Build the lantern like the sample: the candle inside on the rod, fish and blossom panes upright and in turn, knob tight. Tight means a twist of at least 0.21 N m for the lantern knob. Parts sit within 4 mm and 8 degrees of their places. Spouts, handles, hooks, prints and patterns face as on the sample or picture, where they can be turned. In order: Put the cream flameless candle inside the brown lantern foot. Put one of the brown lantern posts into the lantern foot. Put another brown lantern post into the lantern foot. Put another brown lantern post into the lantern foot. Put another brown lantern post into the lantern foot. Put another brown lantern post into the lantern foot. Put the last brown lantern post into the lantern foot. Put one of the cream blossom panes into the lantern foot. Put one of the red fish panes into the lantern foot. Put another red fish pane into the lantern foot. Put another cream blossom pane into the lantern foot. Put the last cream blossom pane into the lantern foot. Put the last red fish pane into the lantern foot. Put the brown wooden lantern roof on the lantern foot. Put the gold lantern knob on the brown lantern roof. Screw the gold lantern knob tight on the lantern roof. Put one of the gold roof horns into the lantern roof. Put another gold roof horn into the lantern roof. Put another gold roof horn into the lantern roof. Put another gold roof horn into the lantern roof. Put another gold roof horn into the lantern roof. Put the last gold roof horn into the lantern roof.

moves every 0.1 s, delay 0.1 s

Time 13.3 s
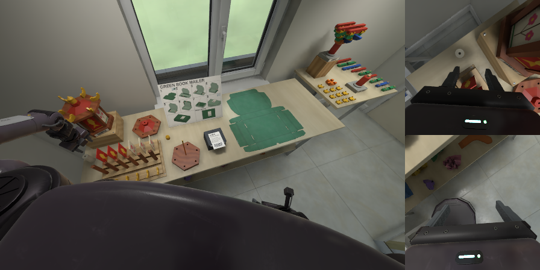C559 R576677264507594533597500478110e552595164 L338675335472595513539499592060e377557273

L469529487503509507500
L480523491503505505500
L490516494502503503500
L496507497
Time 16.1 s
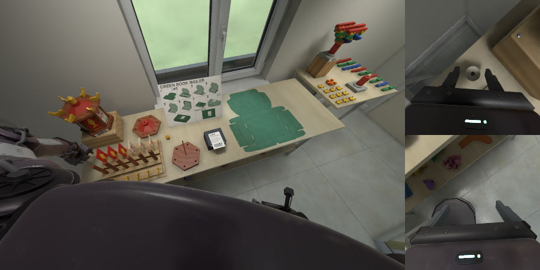C559 R576677264507594533597500478110e552595164 L325699329465591520550500587060e386575284

L501499499500500500460
L500498499500500500460
hold
hold
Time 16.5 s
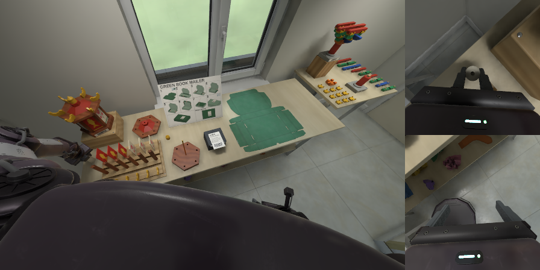C559 R576677264507594533597500478110e552595164 L325699329465591520550500587029e386575285

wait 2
L501487499
L502474500
L506460503
L513450507
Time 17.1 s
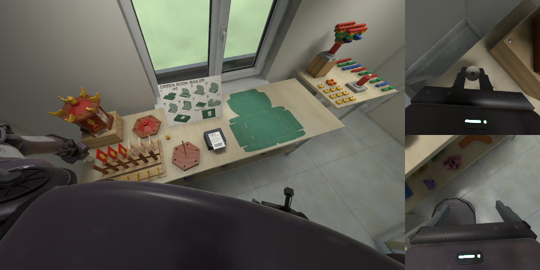C559 R576677263507594533597500478110e552595163 L326692329464591520550500587029e383570282

L522447513
L531450519
L540456524
L545463526
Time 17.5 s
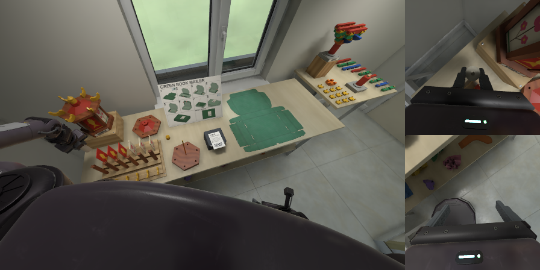C559 R576677264507594533597500478110e552595164 L336670337464591521550500587029e376556270

L549470527
L553475526
L556479523
L558482521
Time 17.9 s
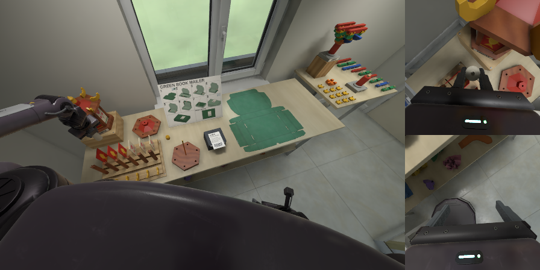C559 R576677264507594533597500478110e552595164 L355659347464591521550500587029e376555269

L560485518
L561487515
L561488511
L562488507
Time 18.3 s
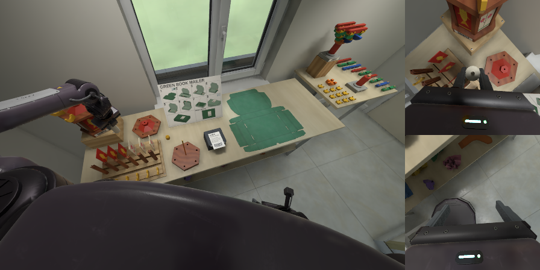C559 R576677263507594533597500478110e552595163 L384651356464591521550500587029e379556279

L562488503e518502532
L562488500e521498534
L563488496e524495535
L563488492e528488537
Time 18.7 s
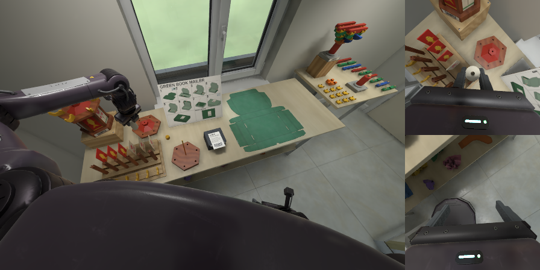C559 R576677263507594533597500478110e551594163 L408647357464591521550500587029e387557293

Re501501500 L562488489e534481537
L561488486e540476536
L560489482e545472533
L560490479e551471530
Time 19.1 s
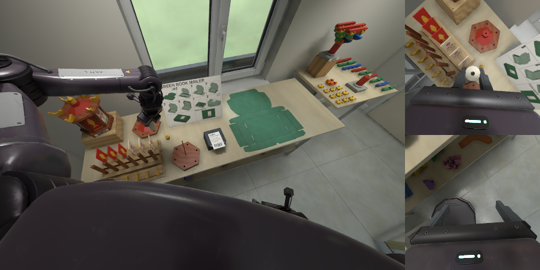C559 R575677263507594533597500478110e551594163 L439642352464591521550500586029e401550309

L559491475e556469525
L557492473e560467519
L551494474e559469511
L543496477e554475505
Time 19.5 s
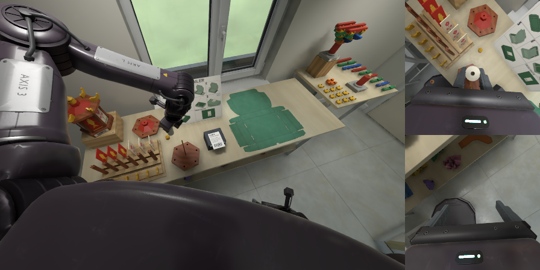C559 R575677263507594533597500478110e551594163 L461638343464591521550500587029e426536320

L529501483e540483501
L516505490e523495501
L505510495e510504502
L500513498
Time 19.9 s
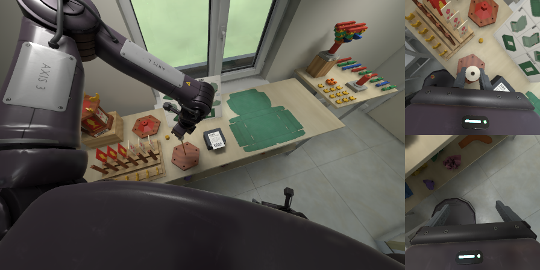C559 R575677263507594533597501478110e550594163 L474639336464591521550500587029e443528321

L499509500
hold
hold
hold
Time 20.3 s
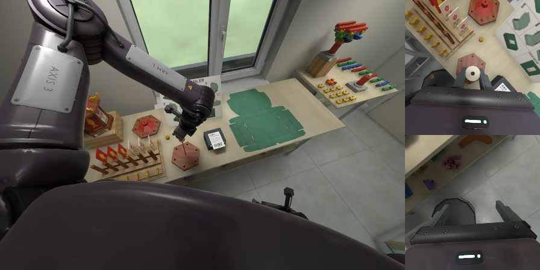C559 R575677263507594533597500478110e551594163 L475642336464591520550500587029e445530322

hold
L499500499
L498500500
hold
hold
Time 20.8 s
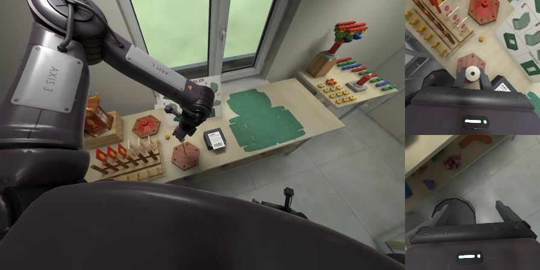C559 R575677263507594533597500478110e551594163 L474642336464591520550500587029e445531322

hold
hold
L499500499
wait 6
L500500499
L501501498
L501501498
L500501499
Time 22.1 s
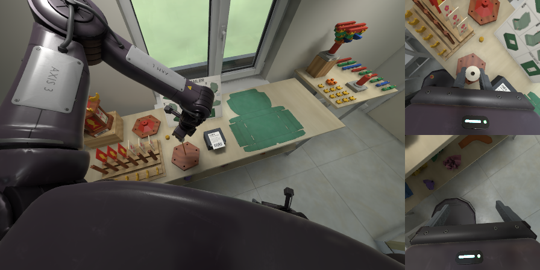C559 R575677263507594533597500478110e551594163 L474643336464591520550500587029e445531322

L499502499
L499504499
L499505499
L500505499
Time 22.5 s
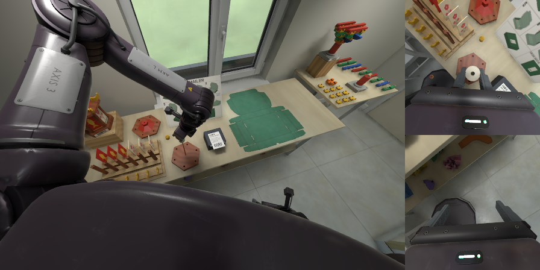C559 R575677263507594533597500478110e551594163 L474644336464591520550500587029e445532322

L500505499
L499505499
L499504499
hold
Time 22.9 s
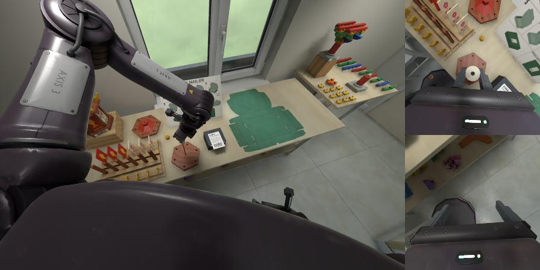C559 R575677263507594533597500478110e551594163 L474647336464591520550500587029e446534323

hold
hold
L500508499
L500518499
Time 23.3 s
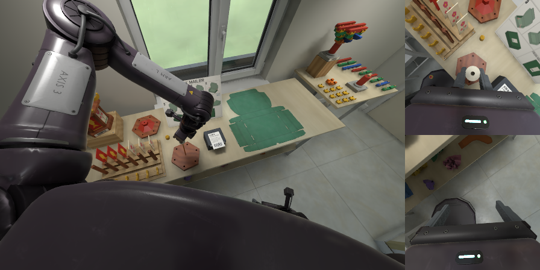C559 R575677263507594533597500478110e551594163 L474647336464591520550500587029e446534323

L500528499
L500535500
L499538499e504533504
L499538499e501537503
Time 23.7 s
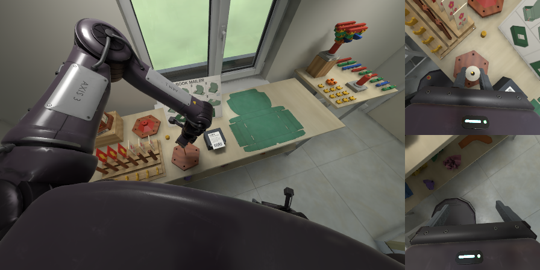C559 R575677263507594533597500478110e551594163 L475661336464591520550500587029e449542324

L499538499e498538501
L500538499e496539499
L500537499e497537497
L499534499e498534495
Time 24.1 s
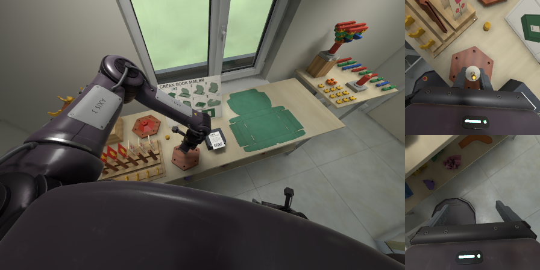C559 R575677263507594533597500478110e551594163 L474678336464591520550500587029e449559325

L500527499e498528494
L500520499e499520495
L500514499e500512497
L500510499e499510497
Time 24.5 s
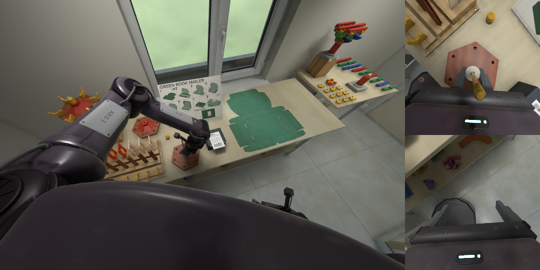C559 R575677263507594533597500478110e551594163 L475690336464591520550500587029e449572323

L500505499
hold
hold
L499500499500500500531
hold
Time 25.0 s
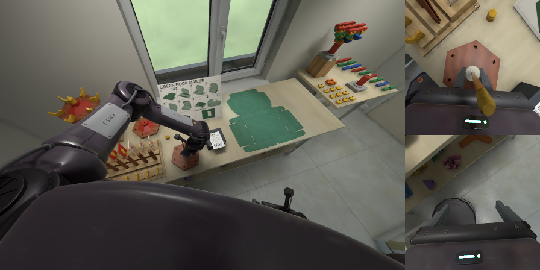C559 R575677263507594533597500478110e551594163 L475692336464591521550500587029e449575322

hold
hold
hold
hold
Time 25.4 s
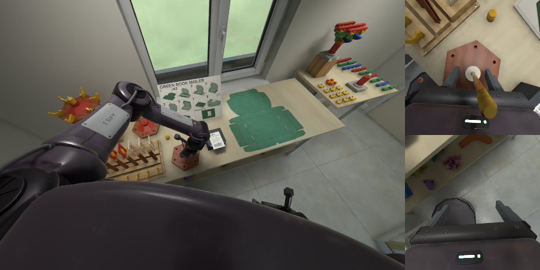C559 R575677263507594533597500478110e551594163 L474692336464591520550500587060e449575322

L500499500
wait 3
L500488499500500500482
L500475499
L499460499
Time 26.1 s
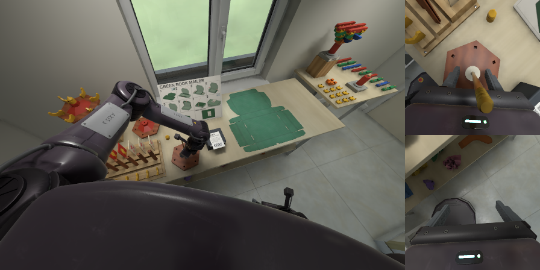C559 R575677263507594533597500478110e551594163 L475690336464591520550500587060e448574322

L498448499
L497441499499501499500e483460505
L496441499499502499500e483457503
L493448498499503499500e481463499
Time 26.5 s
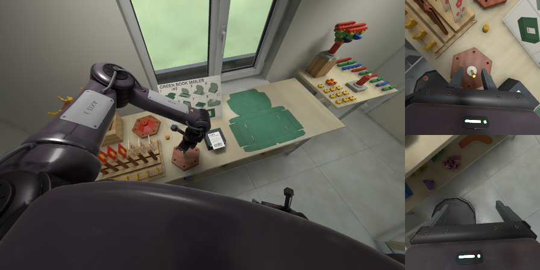C559 R575677263507594533597500478110e551594163 L474669336465592520551500586042e441560324

L490460498499504498500
L487477498498505498500
L484492497497507497500
L475504495496511495500
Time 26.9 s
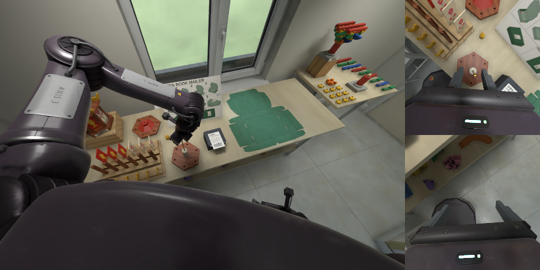C559 R575677263507594533597500478110e551594163 L471653335469593521555499583042e431548323

L465511494494516493500
L454516492491521491500
L447518490489525491500
L446519488489526491500e434514443
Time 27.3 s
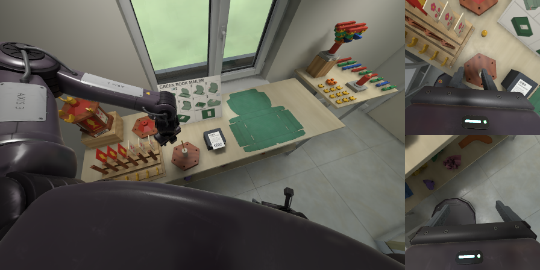C559 R575677263507594533597501478110e551594163 L456656333483597517574501568042e406548313

Re499502501 L449520488489525492500e449521444
L457519491490521495500e470519459
L468518494492516497500
L483517496496509499500
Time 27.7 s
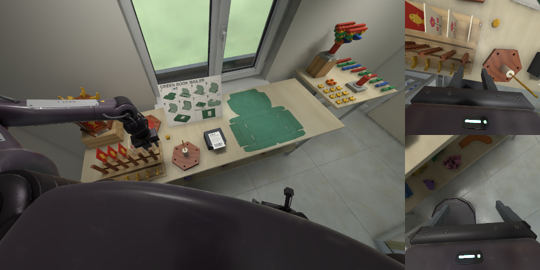C559 R576677264507594533597500478110e552594164 L435665329499600504593500537042e386555291

L494516498499503500500
L499517498
L501518499
L501517499
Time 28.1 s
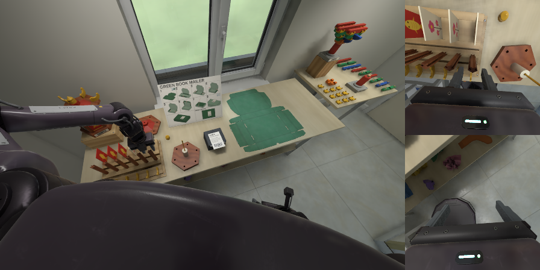C559 R575677263507594533597500478110e551595163 L429673328500600500595500530042e385557290

L501515499e504511504
L501509499e501509500
Le500502500
hold
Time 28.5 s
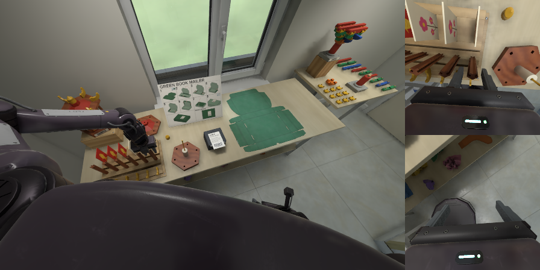C559 R575677263507594533597500478110e551594163 L430679328500600500595500530042e387561292

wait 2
L500499499
L500499499500500500460
L500499499500500500460
L501499499500500500460
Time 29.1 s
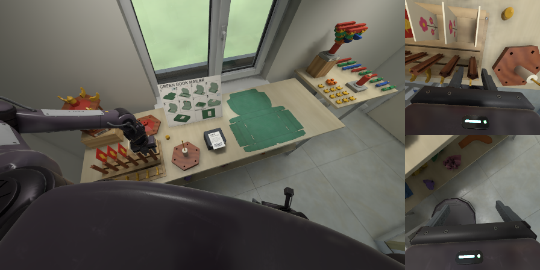C559 R575677263507594533597500478110e551594163 L430679328500600500595500530042e387560292

hold
L501499499500500500471
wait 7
L501499499
L502499499
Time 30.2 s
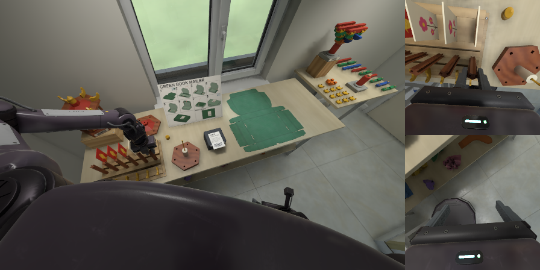C559 R575677263507594533597500478110e551594163 L430679328500600500595500530024e387560293

hold
hold
hold
L501489499
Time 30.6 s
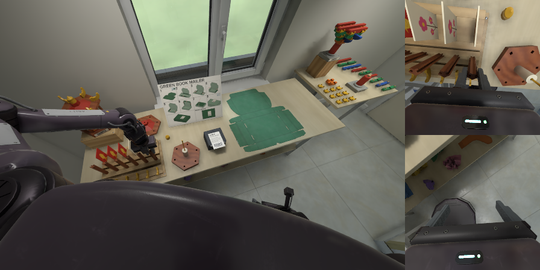C559 R575677263507594533597500478110e551594163 L430679328500600500595500530024e387560293

L501480499
L501480500
L502484502500498500500
L508487510500492500500
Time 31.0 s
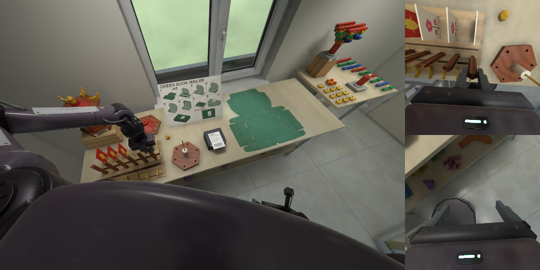C559 R575677264507594533597500478110e551594163 L430672328500600500595500530024e385559290

L514490519500486500500
L522493528500479500500
L528494532500474501500
L532495530500471501500
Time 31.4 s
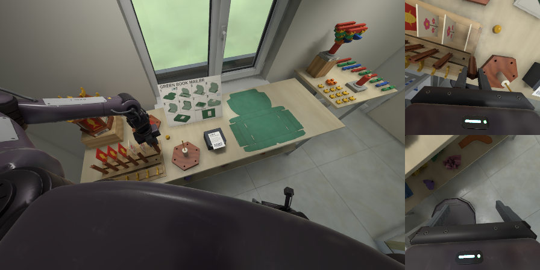C559 R576677264507594533597500478110e551595163 L437669338500600500584500554024e389559296

L534495527500470500500e528504528
L535496521501470500500e527504524
L537496517501470500500e527505521
L538497511500470500500
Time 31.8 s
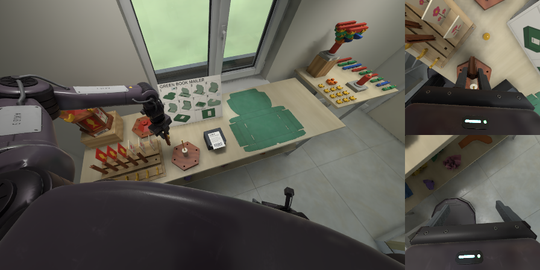C559 R575676263507594533597500477110e551594163 L452667349500600500552500585024e401560308

L539497507500469500500
L540498501500469500500
L541499496500470500500
L543500491500470500500
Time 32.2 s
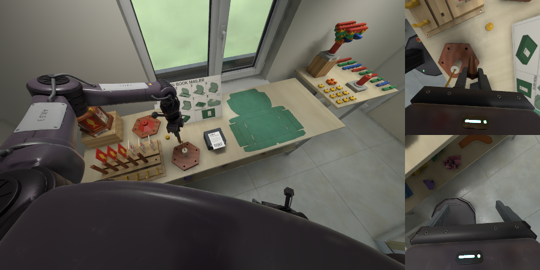C559 R575677263507594533597500478110e551594163 L469666352500600499509501600024e412565315

L544500487500470500500
L540501484500473500500
L534503483500477500500
L523505487500484500500
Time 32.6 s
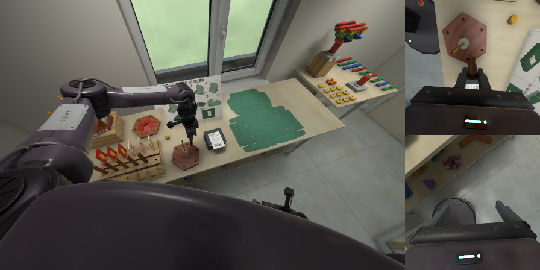C559 R575677263507594533597500478110e551594163 L487667346500600499467501594024e424570319

L512508492500491500500
L504511496500496499500e505504500
L501513498e504503500
L500508499
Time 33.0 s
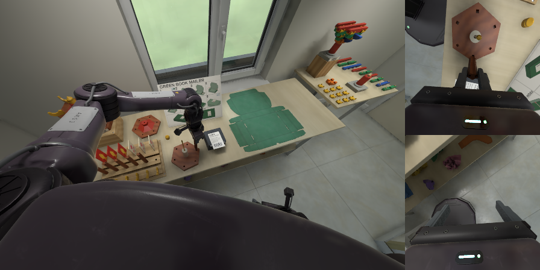C559 R575677263507594533597500478110e551594163 L492672343500600499455501589024e429574320

hold
hold
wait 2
L499499500
hold
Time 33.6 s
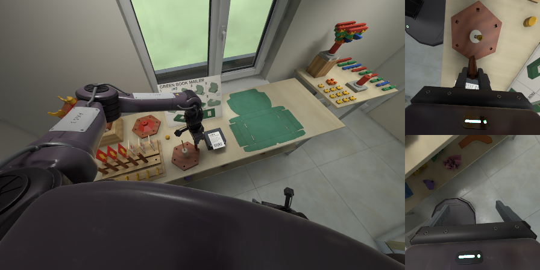C559 R575677263507594533597500478110e551594163 L492673343501600499456501590024e429575319

hold
L499499499
hold
hold
L500500499
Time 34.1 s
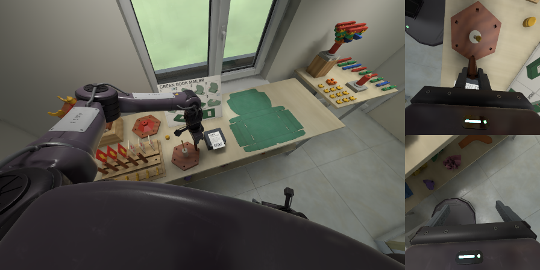C559 R575677263507594533597500478110e551594163 L492673343501600499456501590024e429574319

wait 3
L500500499501500501500
L499501499
L499502499
hold
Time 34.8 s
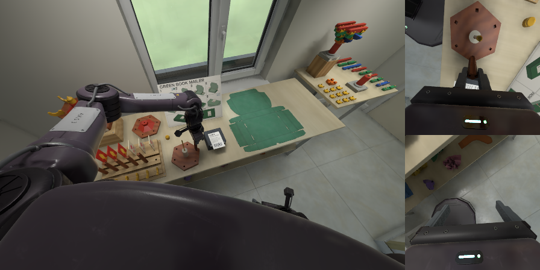C559 R575677263507594533597500478110e551594163 L492674343500600500456500590024e429575319

L499502499
L500504499
L500505499
L500505500
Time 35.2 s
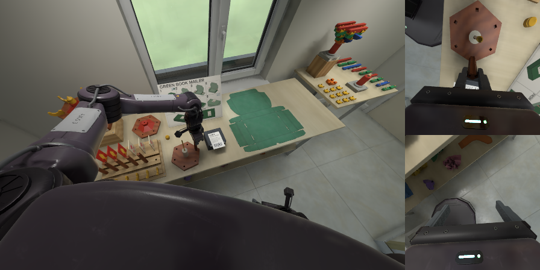C559 R575677263507594533597500478110e551594163 L492675343500600500456500590024e430575319

L499505499
L499506499
L499507499
L499508499
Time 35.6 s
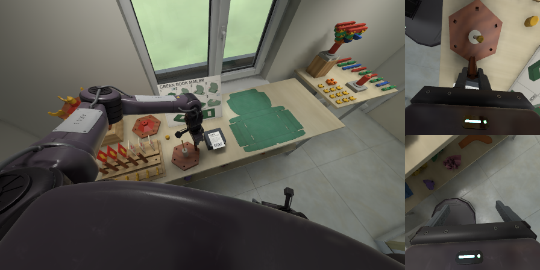C559 R575677263507594533597500478110e551594163 L492677344500600500456500590024e430576320

L499509499
L499509499
L499508499
L499508499501500500500
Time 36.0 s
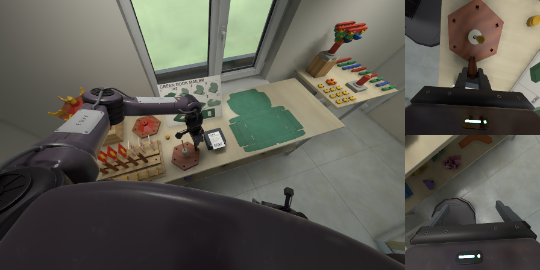C559 R575677264507594533597500478110e551594163 L492679344500600500456500590024e431577319

L500499499500500500500
L499498499
hold
hold
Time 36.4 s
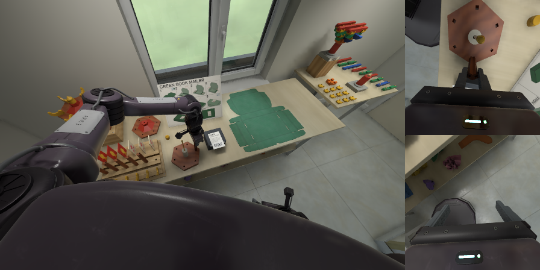C559 R575677263507594533597500478110e551594163 L492679343500600500455500590024e431578319

L500498498501500500500
hold
L500498499500500500518
hold
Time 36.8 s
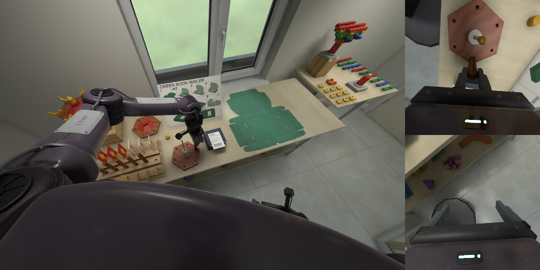C559 R575677263507594533597500478110e551594163 L492679343500600500456500590024e430578319

hold
hold
hold
hold
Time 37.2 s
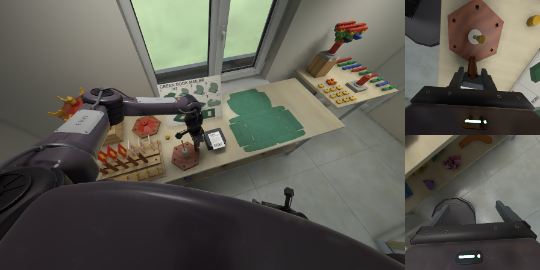C559 R575677263507594533597500478110e551594163 L492679344500600500456500590042e430577319

hold
hold
L500489499
L499477499
L498465499501501500500
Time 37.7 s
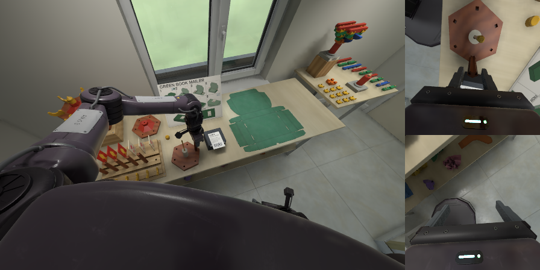C559 R575677263507594533597500478110e551594163 L492676343500600500456500590042e430577319

L495457497500503500500e489475504
L489458496500507500500e486470503
L481466494500511500500e481478498
L473476492500517500500e471487491
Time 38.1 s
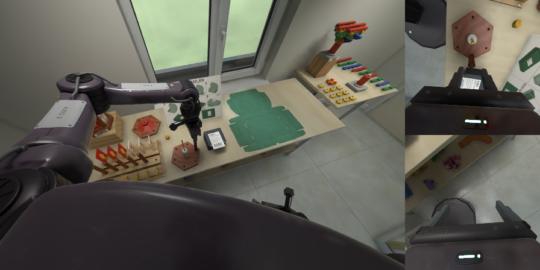C559 R575677263507594533597500478110e551594163 L488659343500600501463499593042e424567320

L465484490499522500500e467489487
L459493489499526500500
L456500488500529500500
L455505487500530500500
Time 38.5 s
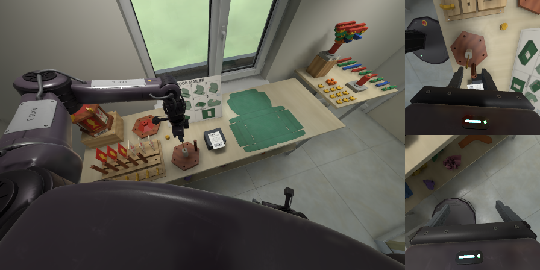C559 R575677263507594533597500478110e551594163 L475653339500600500491500600042e410561314

L455508487500530501500
L455509487500529501500
L455509487500529500500
L455509487500530500500
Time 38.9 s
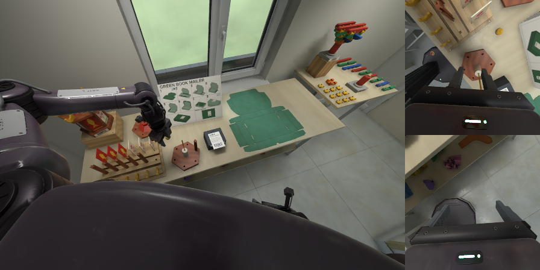C559 R575677263507594533597500478110e551594163 L453657333500600500541500591042e395560303

L454509486500530500500
L455510486500530500500
L456511487501530500500
L458511488501529500500
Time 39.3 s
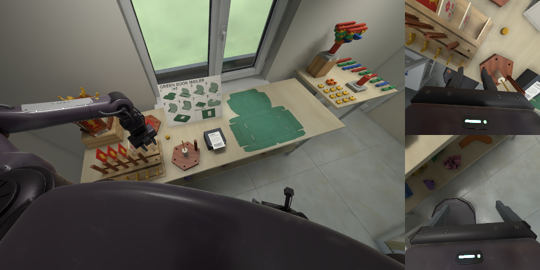C559 R575677263507594533597500478110e551594163 L433662328501600500577500564042e384558288

L461511489500526501500
L470511491500520501500
L480511494500514500500
L490512497500508500500
